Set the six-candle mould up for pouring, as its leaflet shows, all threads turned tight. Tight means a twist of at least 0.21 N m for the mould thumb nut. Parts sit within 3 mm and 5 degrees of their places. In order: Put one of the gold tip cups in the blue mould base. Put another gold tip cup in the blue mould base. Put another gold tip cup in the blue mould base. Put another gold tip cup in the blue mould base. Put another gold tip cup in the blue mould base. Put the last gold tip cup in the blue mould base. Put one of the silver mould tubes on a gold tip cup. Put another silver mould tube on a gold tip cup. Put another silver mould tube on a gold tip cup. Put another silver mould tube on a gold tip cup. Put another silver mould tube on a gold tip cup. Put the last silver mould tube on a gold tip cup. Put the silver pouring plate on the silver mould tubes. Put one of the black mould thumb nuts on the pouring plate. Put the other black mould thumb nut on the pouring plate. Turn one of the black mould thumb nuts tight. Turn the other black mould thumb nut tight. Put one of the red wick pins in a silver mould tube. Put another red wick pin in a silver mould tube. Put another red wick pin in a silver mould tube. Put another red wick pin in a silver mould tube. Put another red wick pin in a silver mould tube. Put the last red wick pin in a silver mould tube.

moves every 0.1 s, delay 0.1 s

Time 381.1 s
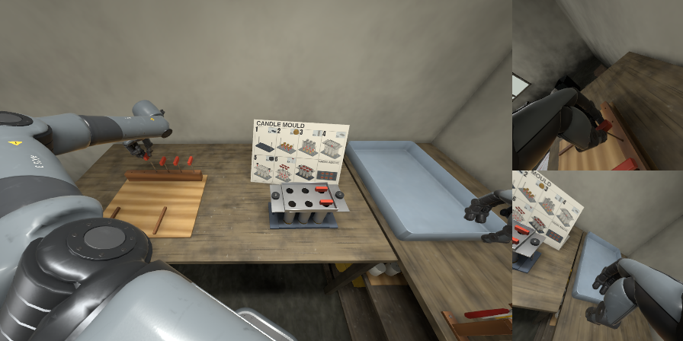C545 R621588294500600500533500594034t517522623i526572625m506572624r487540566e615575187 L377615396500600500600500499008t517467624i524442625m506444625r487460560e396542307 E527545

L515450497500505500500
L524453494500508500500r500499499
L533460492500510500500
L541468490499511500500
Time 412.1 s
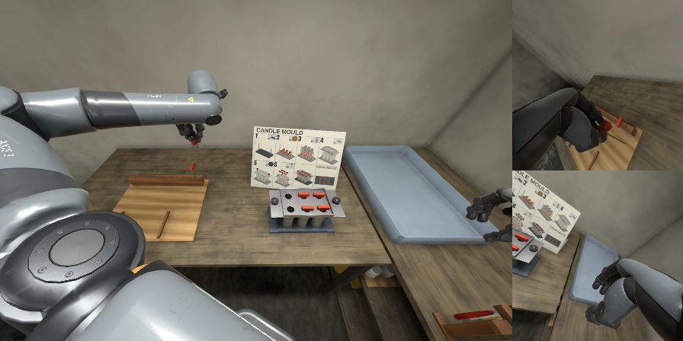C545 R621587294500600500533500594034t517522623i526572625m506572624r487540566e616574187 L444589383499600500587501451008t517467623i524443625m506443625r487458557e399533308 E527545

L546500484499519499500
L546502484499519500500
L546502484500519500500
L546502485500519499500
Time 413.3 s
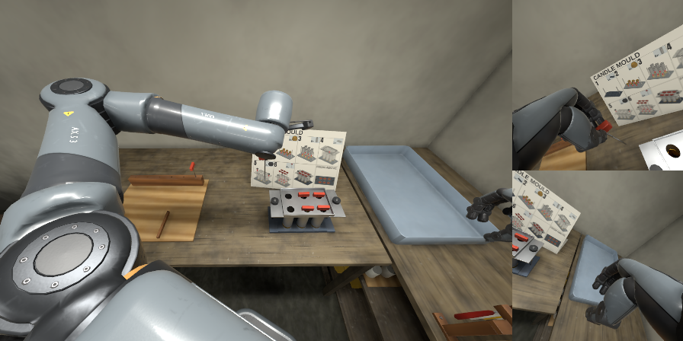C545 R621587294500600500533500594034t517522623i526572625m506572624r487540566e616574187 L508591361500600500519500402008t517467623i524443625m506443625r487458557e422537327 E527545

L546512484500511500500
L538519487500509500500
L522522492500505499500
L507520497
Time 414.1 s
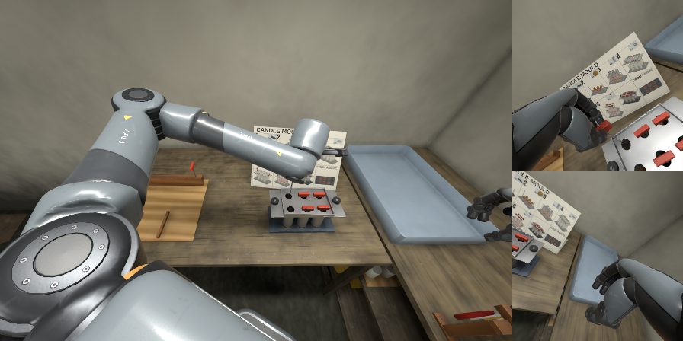C545 R621587294500600500533500594034t517522623i526572625m506572624r487540566e616574187 L531601353500600500500500400008t517467623i524443625m506443625r487458557e439543334 E527545

hold
R500500500
hold
hold
L500501499504502502500
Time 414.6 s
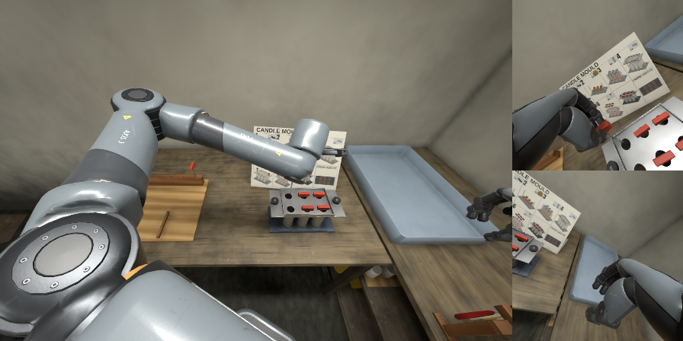C545 R621587294500600500533500594034t517522623i526572625m506572624r487540566e616574187 L530601354500600500500500400008t517467623i524443625m506443625r487458557e439543334 E527545

L500504498506504503500
L500516498504503502500
L500529499
L500538500e504517502
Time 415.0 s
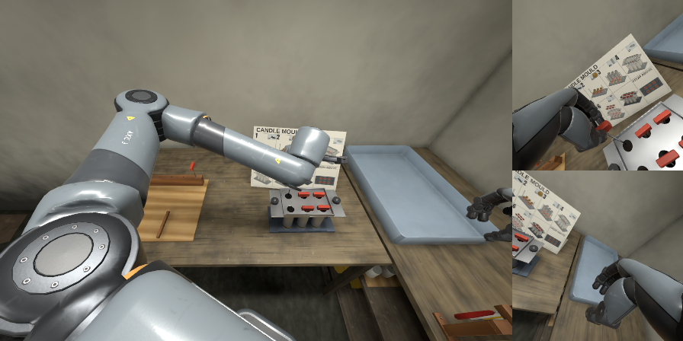C544 R621587294500600500533500594034t517522623i526572625m506572624r487540566e616574188 L530605353497600506497506400008t517467623i524443625m506443625r487458557e440545334 E527545

L500542501e506516502
L500541500
L501534500
L500526500501500499500
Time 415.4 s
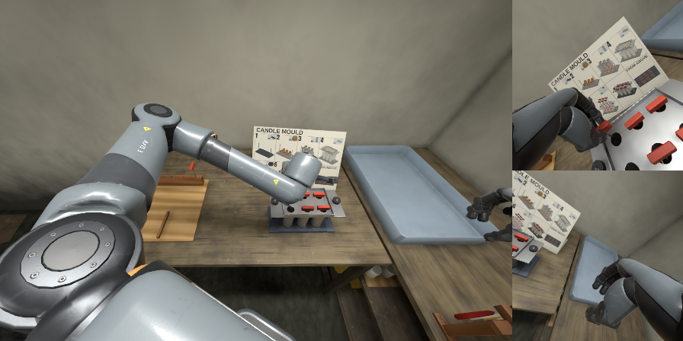C545 R621587294500600500533500594034t517522623i526572625m506572624r487540566e616574187 L530622353497600506497506400008t517467623i524443625m506443625r487458557e443553335 E527545

L500518499502500499500
L499511499503500500500
L500506499504500500500
L500504499504500499500
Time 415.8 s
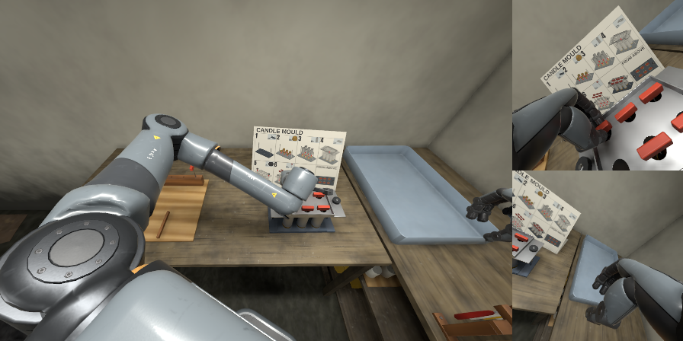C545 R621587294500600500533500594034t517522623i526572625m506572624r487540566e616574187 L530631354497600509497508400008t517467623i524443625m506443625r487458557e444558335 E527545

L500503499504500500500
L500502499503500500500
L500501500
hold
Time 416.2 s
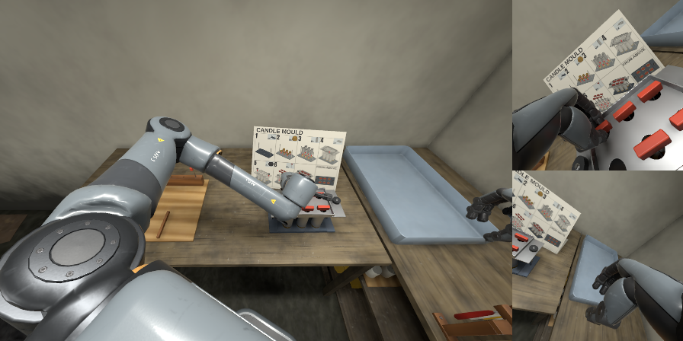C545 R621587294500600500533500594034t517522623i526572625m506572624r487540566e616574188 L531632353498599514497514401008t517467623i524442625m506443625r487458557e445560335 E527545

hold
Lt500496499i500503499m500503499
Lt500501500i500501500m500501500
Li500499500m500499500
Lt500501500i500498500m500498500
Lt500502500i500497500m500497500
Lt500503500i500497500m500497500
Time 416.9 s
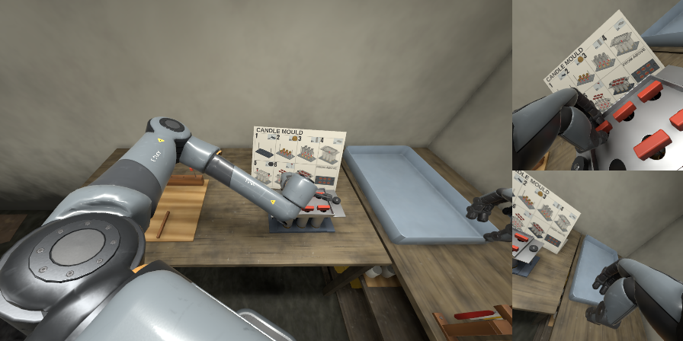C545 R621587294500600500533500594034t517522623i526572625m506572624r487540566e616574187 L531633353498599514497514401011t517469623i525441625m506441625r487458557e445560335 E527545

Lt500503500i500496500m500496500
Lt500501500i500496500m500496499r500501505
hold
Lt500499500r500501505
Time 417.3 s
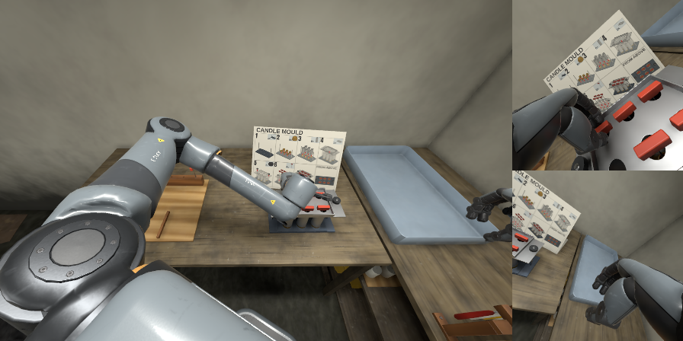C545 R621587294500600500533500594034t517522623i526572625m506572624r487540566e616574187 L531633353498599514497514401018t517471623i525436625m506437625r487459559e445560335 E527545

Lr500501505
L500501500i500500499r500501505
hold
hold
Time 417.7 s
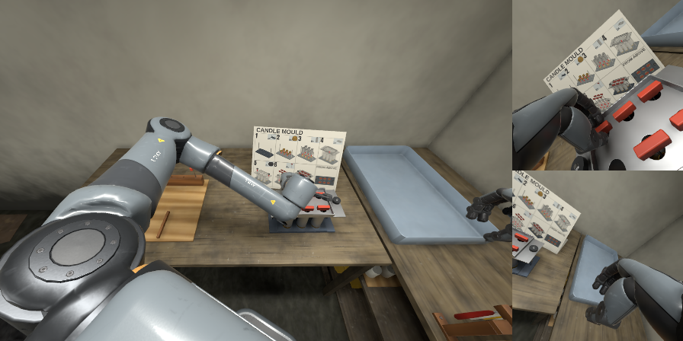C545 R621587294500600500533500594034t517522623i526572625m506572624r487540566e616574187 L531633354498599514497514401018t517470623i525436625m506436624r487460565e445560335 E527545

L499494500
L499485500e498488501
L493480503
L480482508500498500500
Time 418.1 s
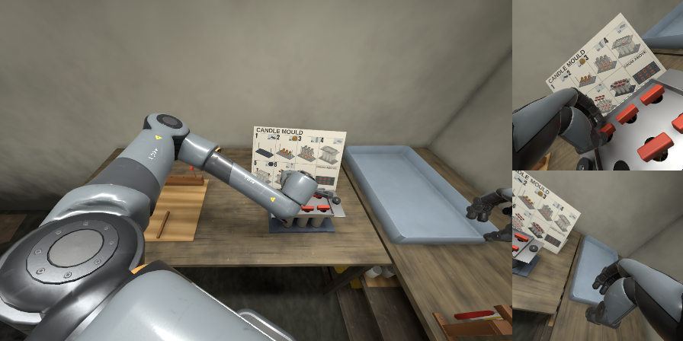C545 R621587294500600500533500594034t517522623i526572625m506572624r487540566e616574187 L530629354498599514496514401018t517470623i525435624m506436624r487460566e444558335 E527545

L466488513499494500500
L457496517499489499500
L454500518499485499500e470493492
L456500517499483499500e474492492
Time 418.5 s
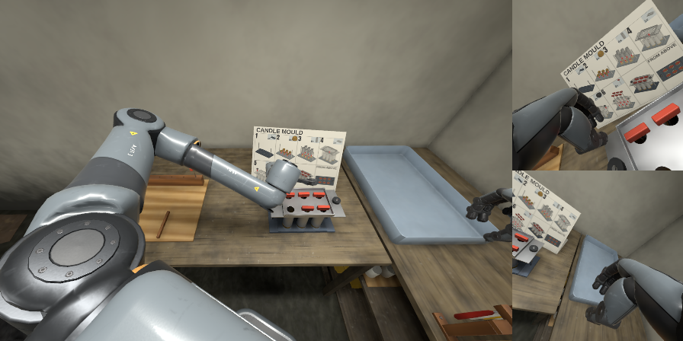C545 R621587294500600500533500594034t517522623i526572625m506572624r487540566e616574187 L515625360497599513509513401018t517470623i525435624m506436624r487460566e433553333 E527545

L460500516499482499500e479493492
L463501515499481499500e484495493
L465501514499482499500
L465501514499482499500
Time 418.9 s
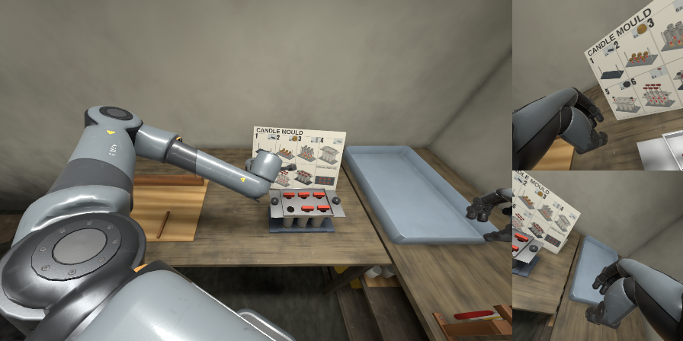C545 R621587294500600500533500594034t517522623i526572625m506572624r487540566e616574188 L497625367497599510536511407018t517470623i525435624m506436624r487460566e422551329 E527545

L467500514499482499500
L468500513499482499500
L469500512499482500500
L469500513499482499500e492494495
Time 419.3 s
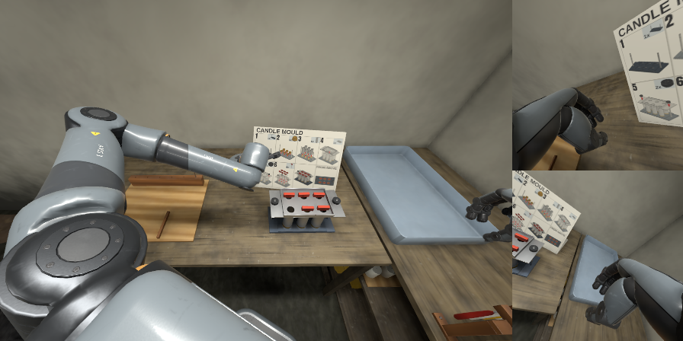C545 R621587294500600500533500594034t517522623i526572625m506572624r487540566e616574187 L482625372496600508560508420018t517470623i525435624m506436624r487460566e417549326 E527545

L469501513499482499500e494494496
L469500513499482499500
L468500512499482499500
L468500512499482499500
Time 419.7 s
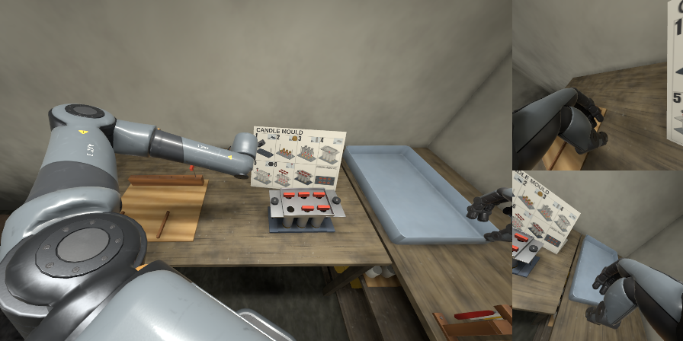C545 R621587294500600500533500594034t517522623i526572625m506572624r487540566e616574187 L468625378497600505579506440018t517470623i525435624m506436624r487460566e413547324 E527545

L468499513499482499500
L467500513499483499500
L465501514499483499500
L463500515499482499500
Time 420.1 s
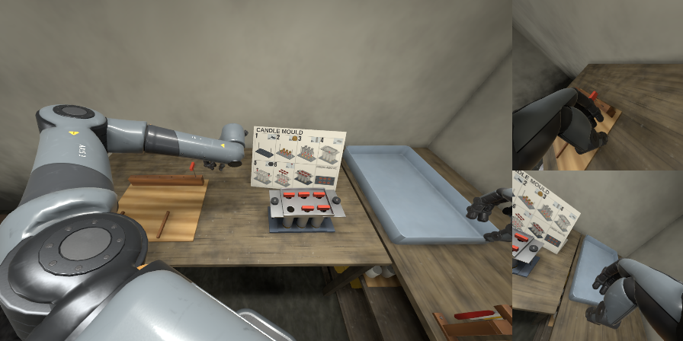C545 R621587294500600500533500594034t517522623i526572625m506572624r487540566e616574187 L454625384498600502593503463018t517470623i525435624m506436624r487460566e411546322 E527545

L460500516499482499500e499497499
L457501517499483499500
L456500518500484499500
L457500517500487500500
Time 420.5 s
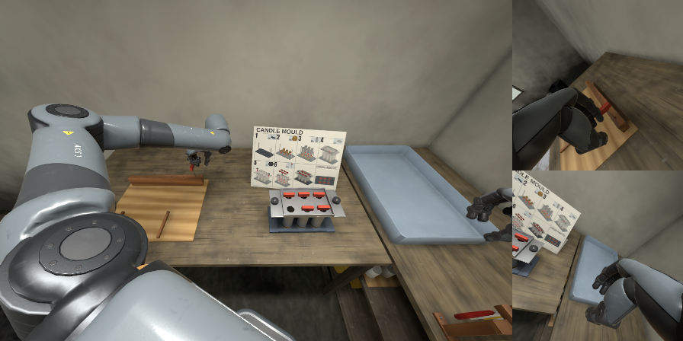C545 R621587294500600500533500594034t517522623i526572625m506572624r487540566e616574187 L436626391500600500599500489018t517470623i525435624m506436624r487460566e409546321 E527545

L465502513500492500500
L478505508500497500500
L490505504
hold
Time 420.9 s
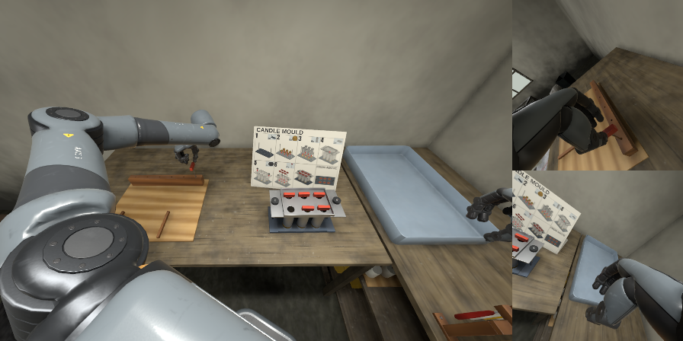C545 R621587294500600500533500594034t517522623i526572625m506572624r487540566e616574187 L423627396500600500600500500018t517470623i525435624m506436624r487460566e409547320 E527545

hold
hold
hold
L499500500
hold
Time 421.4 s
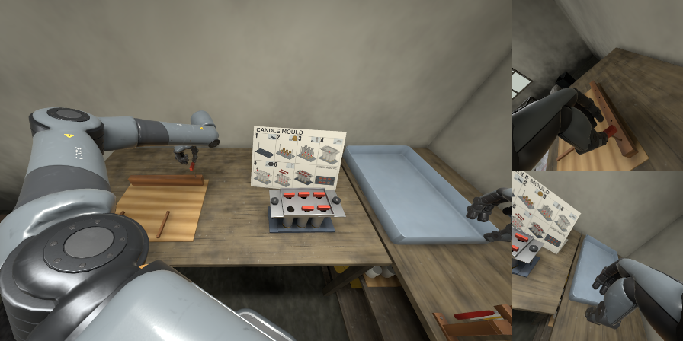C545 R621587294500600500533500594034t517522623i526572625m506572624r487540566e616574188 L423627396500600500600500500018t517470623i525435624m506436624r487460566e408547320 E527545

hold
hold
L500508499t500502500i500498500m500498500
L500516499500501500500
L501516500
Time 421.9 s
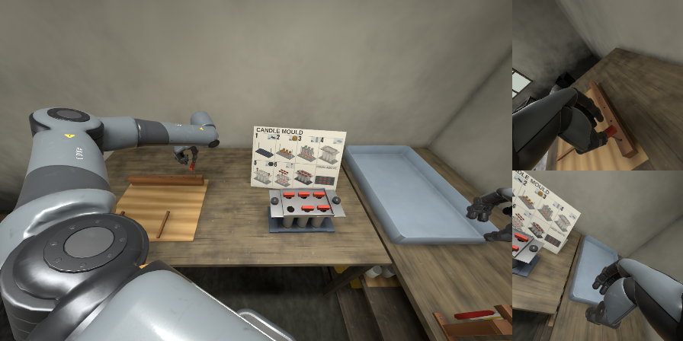C544 R621587294500600500533500594034t517522623i526572625m506572624r487540566e616574188 L423629396500600500600500500019t517471623i525435624m506436624r487460566e408548320 E527545

L501512500
hold
hold
L500500500
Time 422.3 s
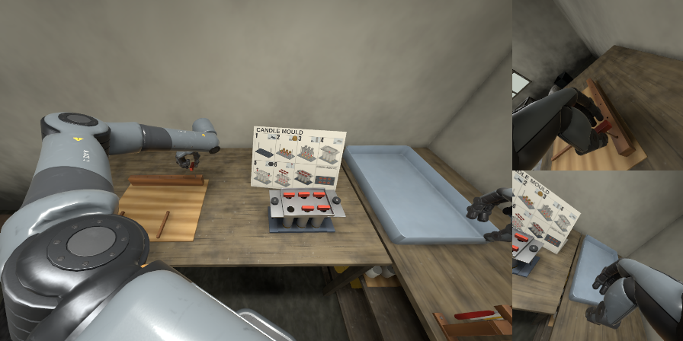C545 R621587294500600500533500594034t517522623i526572625m506572624r487540566e616574187 L423634396500600500600500499022t517472623i525434624m506434625r487460566e409550321 E527545

L500500500
Lt500497500i500501500m500503500
Lt500495500i500503500m500505500
hold
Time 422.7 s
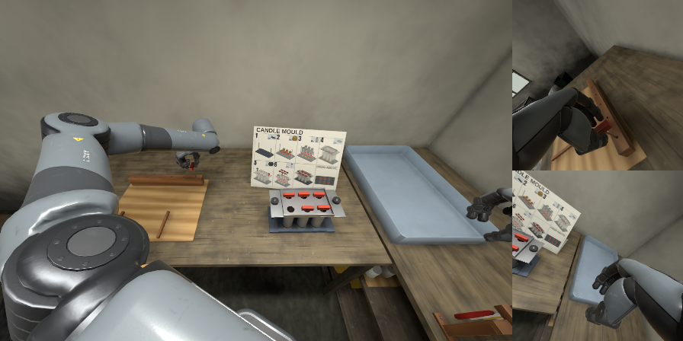C545 R621587294500600500533500594034t517522623i526572625m506572624r487540566e616574187 L423634396500600500600500499020t517471623i525434624m506435625r487460566e409550321 E527545

Lt500496500i500503500m500505500
Lt500496500i500503500m500505500
Lt500496500i500503500m500505500
Lt500498500i500504500m500503500
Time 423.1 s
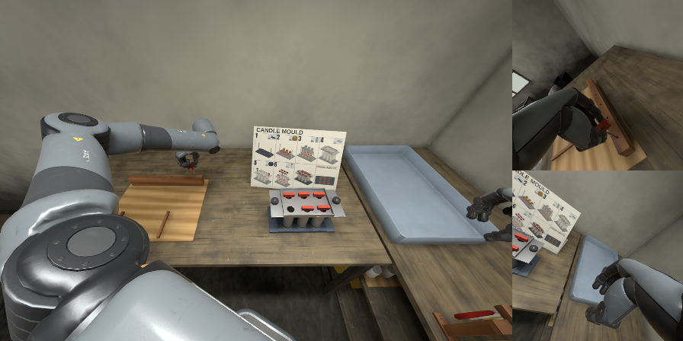C545 R621587294500600500533500594034t517522623i526572625m506572624r487540566e616574188 L423634396500600500600500499011t517466624i525438624m506441625r487460566e409550321 E527545

Lt500501500m500500499
Lt500497499i500499500m500502499
Lt500492497i500500499m500504498r500500499
L500499500t501488497i500502499m500505498r500500497
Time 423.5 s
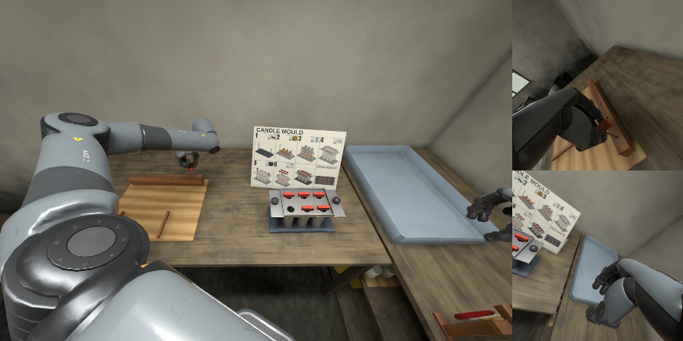C545 R621587294500600500533500594034t517522623i526572625m506572624r487540566e616574188 L423634396500600500600500499010t517467624i525439624m506442625r487460566e409550321 E527545

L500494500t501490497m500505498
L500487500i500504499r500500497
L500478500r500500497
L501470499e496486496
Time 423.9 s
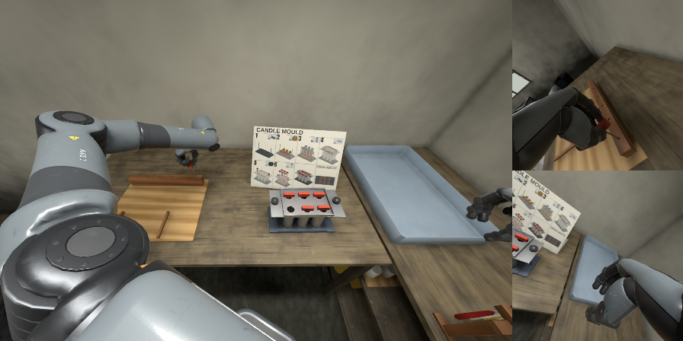C545 R621587294500600500533500594034t517522623i526572625m506572624r487540566e616574187 L423630396500600500600500499008t517465623i525438624m506442625r487460563e409549321 E527545

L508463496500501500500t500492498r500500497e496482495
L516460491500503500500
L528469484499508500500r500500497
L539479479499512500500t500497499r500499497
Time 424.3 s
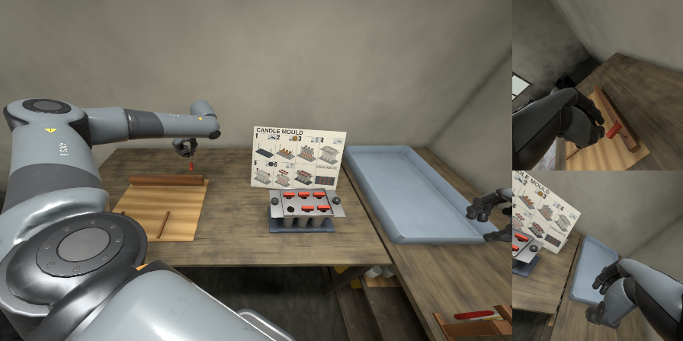C545 R621587294500600499533500594034t517522623i526572625m506572624r487540566e616574187 L428614393500600501600500495000t517458622i525442623m506447623r487460560e406542318 E527545

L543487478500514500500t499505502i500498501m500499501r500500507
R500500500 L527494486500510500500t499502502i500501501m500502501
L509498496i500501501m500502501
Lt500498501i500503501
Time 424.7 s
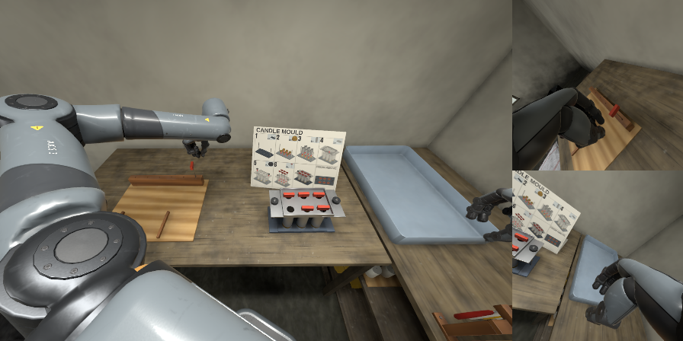C544 R621587294500600500533500594034t517522623i526572625m506572624r487540566e615574188 L442610386499600501598501479000t517460623i525441624m506447624r487460565e405540317 E527545

L499500500500500500500t500501500i500501500m500497500
L497498501t500509500i500495500m500490500
L493496504t500513500i501491500m500486501
L484502510500496500500m500489501
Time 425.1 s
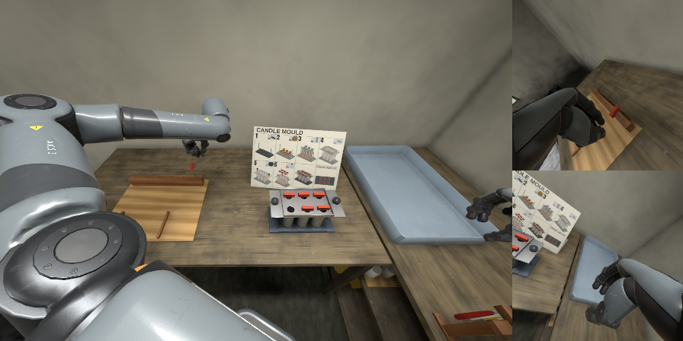C545 R621587294500600500533500594034t517522623i526572625m506572624r487540566e616574187 L441609386499600501598501478005t517463623i525441624m506442624r487460566e405539316 E527545

L475513515500490500500
L473519516499486500500
L476519515500483500500
L480522513500483500500
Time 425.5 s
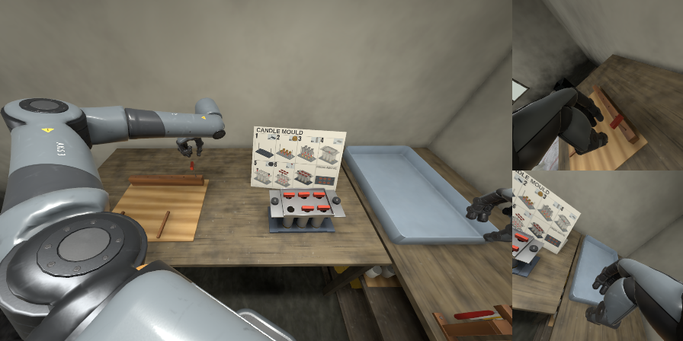C545 R621587294500600500533500594034t517522623i526572625m506572624r487540566e616574187 L431614393500600500600500495021t516472624i525434625m506434625r487460566e406542318 E527545

L483526510500485500500
L489526506501490500500
L495522503501496500500
L498513501
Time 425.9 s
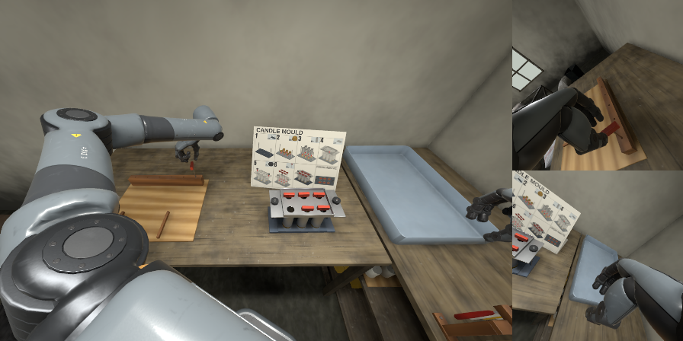C545 R621587294500600500533500594034t517522623i526572625m506572624r487540566e616574187 L425626396500600500599500514022t516472624i525434625m506434625r487460566e411548322 E527545

L499505500
hold
hold
hold
L497506501500499500500
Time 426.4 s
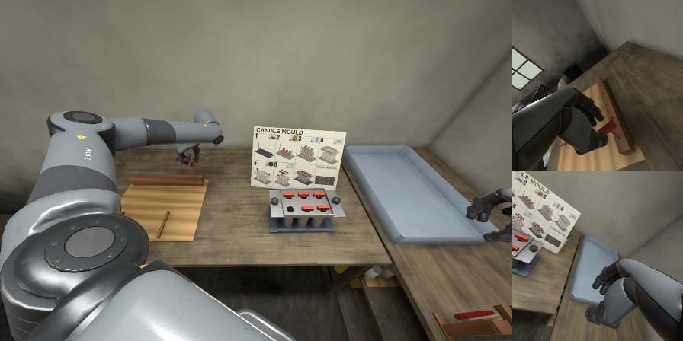C545 R621587294500600500533500594034t517522623i526572625m506572624r487540566e616574187 L424628397500600500599500514022t516472624i525434625m506434625r487460566e412550323 E527545

L494513502500497500500
L495515501
L497512501
L500507500
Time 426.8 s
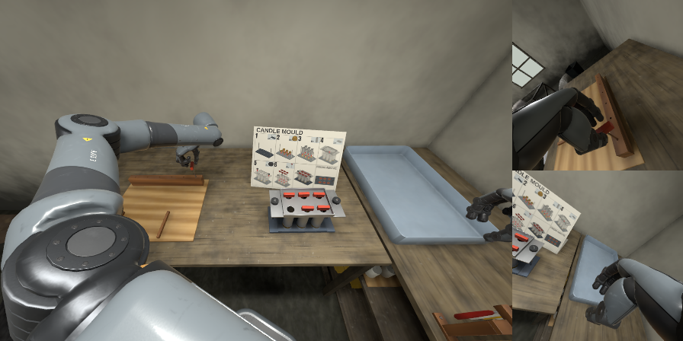C545 R621587294500600500533500594034t517522623i526572625m506572624r487540566e616574187 L423632397500600500599500517022t516472624i525434625m506434625r487460566e413552323 E527545

Le502497502
hold
L500499500
Lt500497500i500503500m500504500
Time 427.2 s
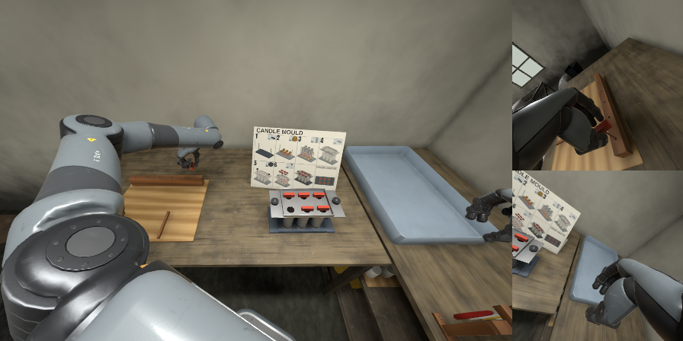C545 R621587294500600500533500594034t517522623i526572625m506572624r487540566e616575187 L423634397500600500599500517022t516472624i525434625m506434625r487460566e414552324 E527545

Lt500494500i499506500m500506500
hold
Lt500495500i499506500m500506500
Lt500495500i499506500m500506500
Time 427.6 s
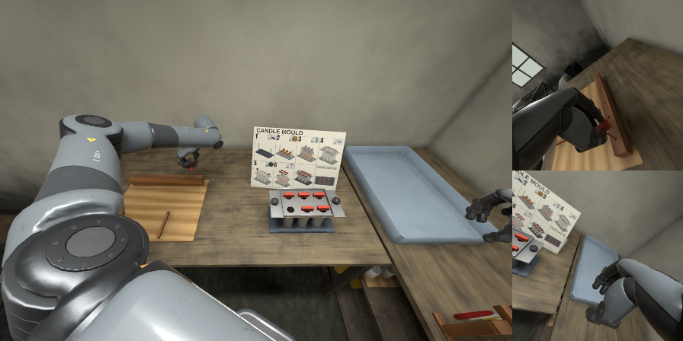C545 R621587294500600500533500594034t517522623i526572625m506572624r487540566e616575187 L423635397500600500599500517012t516468624i525439625m506439625r487460566e413552324 E527545

Lt501500500m500506500
Lt501496499i500502499m500501499
Lt501491497i500503498m500502498r500500498
L500499500t501487496m500502497r500500497
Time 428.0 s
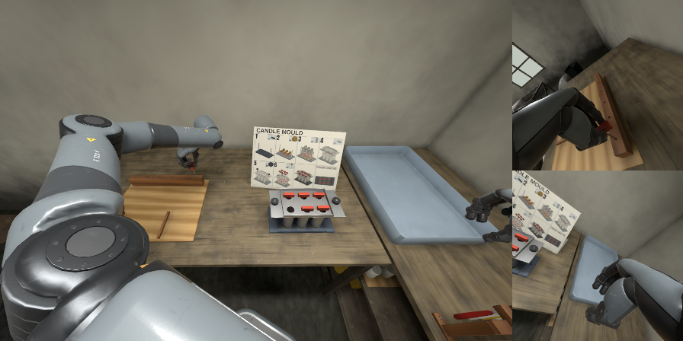C545 R621587294500600500533500594034t517522623i526572625m506572624r487540566e616575187 L422634397500600500599500517009t517468624i524442625m506443626r487460566e413552324 E527545

L500494500t501489497
L500487500t501489497i500506498m500505498r500500497
L500478500t501490497r500500497
L501469499m500506498
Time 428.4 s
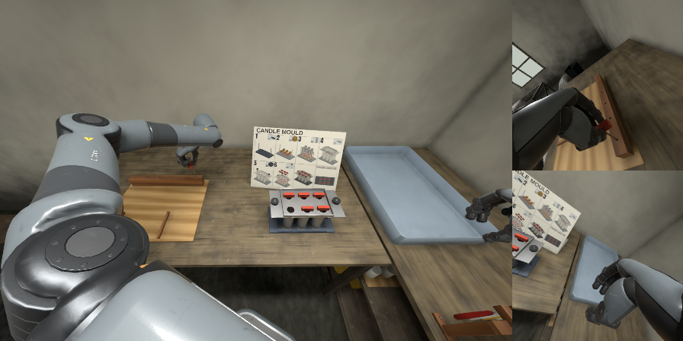C545 R621587294500600500533500594034t517522623i526572625m506572624r487540566e616575187 L422632397500600500599500516008t517465623i525441625m506441625r487460563e413551323 E527545

L508462496500501500500r500500497
L517461491499503500500
L529469485499508500500
L539479479500513500500r500499498
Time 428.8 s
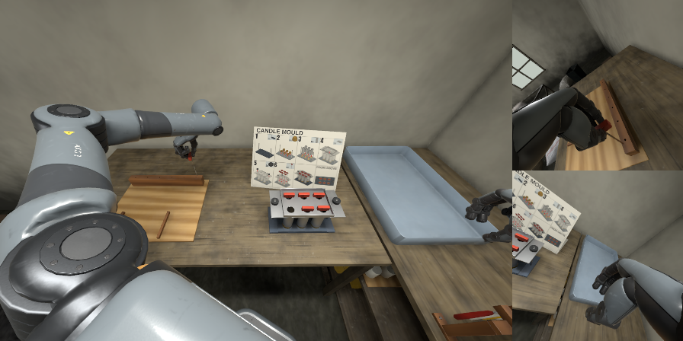C545 R621587294500600500533500594034t517522623i526572625m506572624r487540566e616575187 L426616395500600500599500514008t517465623i525441625m506442625r487460560e410545321 E527545

L543486477500516500500
L542491477499518500500
L540492479499518499500r500499499e501492499
L537493480499518499500
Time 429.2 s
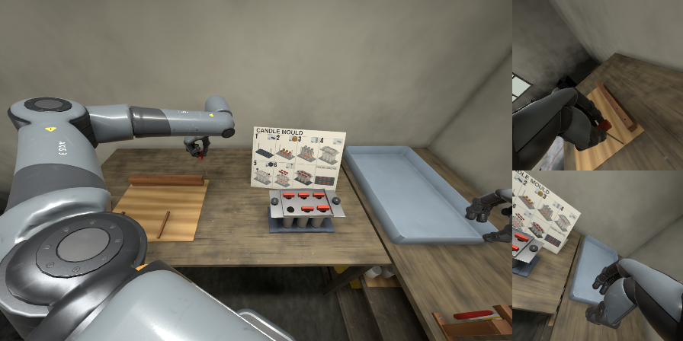C545 R621587294500600500533500594034t517522623i526572625m506572624r487540566e616575187 L444609386500600500600500491008t517465623i525441625m506442625r487459558e408542319 E527545

L536493480500518500500
L535493481500518500500
L533494482499518499500
L532494483499518499500
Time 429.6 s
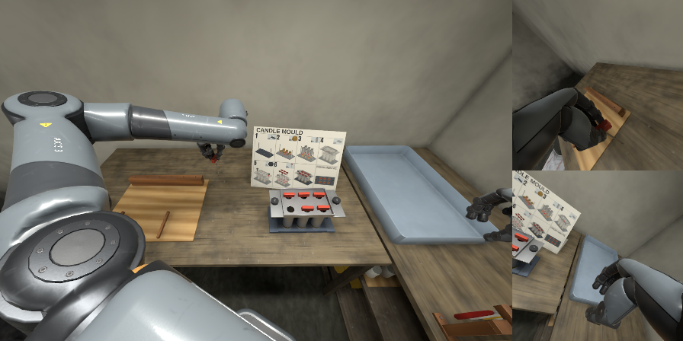C545 R621587294500600500533500594034t517522623i526572625m506572624r487540566e616574187 L460606377500600500593500464008t517465623i525441625m506442625r487458557e409539319 E527545

L531494483500518500500
L531494483500518500500
L531493483500518500500
L531493484500518499500
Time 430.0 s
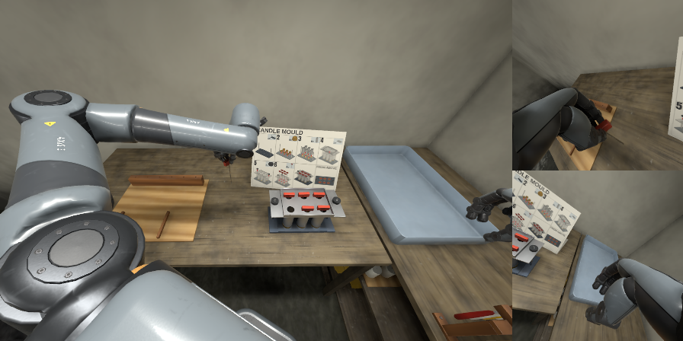C545 R621587294500600500533500594034t517522623i526572625m506572624r487540566e616574187 L474603369500600500580500440008t517465623i525441625m506442625r487458557e410540321 E527545

L531494484500518499500e508497505
L531494483499518500500
L532494483500518500500
L533494482500518500500
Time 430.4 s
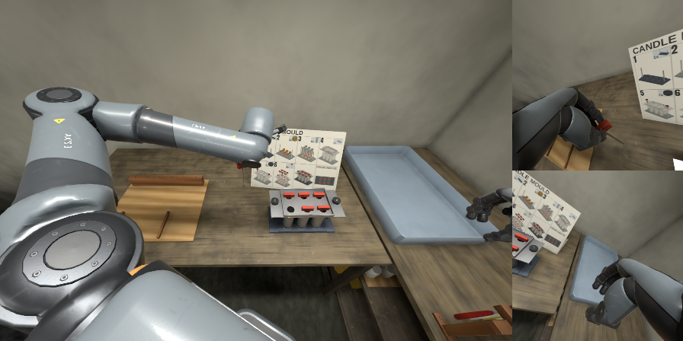C545 R621587294500600500533500594034t517522623i526572625m506572624r487540566e616574187 L488600362500600500560500420008t517465623i525441625m506442625r487458557e414539323 E527545

L534493482500518500500
L535493481500518499500
L536493480499518499500e518500509
L538492479500518500500e522498510
